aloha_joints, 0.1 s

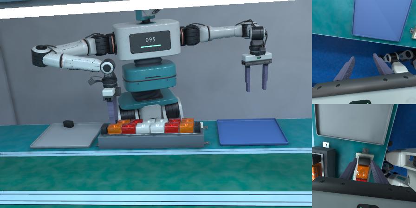R joints 93 64 -108 140 -102 79 6, 290 -230 49, 1 0 -100, -95 32 -1, 53. L joints 91 86 -86 110 92 -95 21, 372 449 139, 0 1 -100, -5 -100 -1, 70. Torso joints 294. Base. Camera 1855 -340 659, -93 19 -33, 22 97 -7
[1.587, 1.504, -1.494, 1.915, 1.599, -1.660, 0.363, 0.55, 1.620, 1.116, -1.893, 2.444, -1.778, 1.375, 0.103, 0.41, 0.294, 0.000, 0.000, 0.000]

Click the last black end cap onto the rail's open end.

[1.587, 1.505, -1.494, 1.917, 1.599, -1.661, 0.365, 0.55, 1.666, 1.218, -1.871, 2.455, -1.719, 1.410, -0.116, 0.41, 0.294, 0.000, 0.000, 0.000]
